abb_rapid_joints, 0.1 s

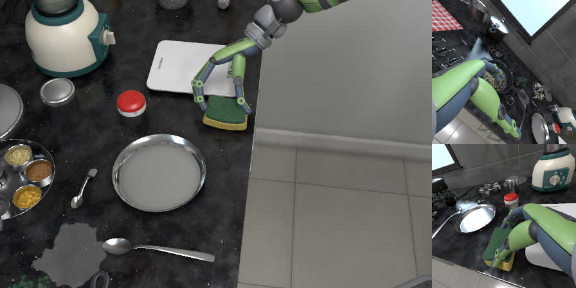R joints 36 35 19 87 38 36 -43, 715 -341 43, 0 69 -73, 100 1 1, 79, tips 15 -7 143, 23 86 144, 6 87 144. L joints 11 5 1 113 62 15 -6, 664 273 235, 45 -79 -42, -76 -58 28, 118, tips 15 27 141, 23 -110 144, 6 -110 144. Torso joints 366. Camera 643 371 851, 8 -60 -80, -99 -13 0
T_ROB_R: MoveAbsJ [36.5,35.5,19.3,87.0,37.8,36.4,-42.8], vmax, fine, tool0;
T_ROB_R: g_MoveTo 78.6;
T_ROB_R: Set_thumb [14.8,-7.4,143.4];
T_ROB_R: Set_index [23.3,85.5,144.0];
T_ROB_R: Set_middle [6.2,86.9,143.9];
T_ROB_L: MoveAbsJ [11.2,5.0,1.0,113.4,62.1,15.4,-6.1], vmax, fine, tool0;
T_ROB_L: g_MoveTo 118.1;
T_ROB_L: Set_thumb [15.1,27.5,140.9];
T_ROB_L: Set_index [23.2,-110.2,143.8];
T_ROB_L: Set_middle [6.1,-110.3,143.7];
Set_torso [366.5];

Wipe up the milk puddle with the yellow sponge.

T_ROB_R: MoveAbsJ [37.6,36.7,19.8,87.4,38.3,35.7,-44.7], vmax, fine, tool0;
T_ROB_R: g_MoveTo 63.8;
T_ROB_R: Set_thumb [14.7,-5.3,143.9];
T_ROB_R: Set_index [23.3,84.2,143.9];
T_ROB_R: Set_middle [6.0,84.7,143.1];
